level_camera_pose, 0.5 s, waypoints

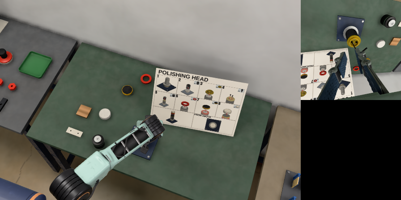R -15 1362 596, -8 93 36, -100 -7 -4, 26. Base. Camera 1614, 0 88 48, 100 0 0
R496840399492593536400493496026 B500500500

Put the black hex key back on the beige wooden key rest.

R497842397482589542407499463026
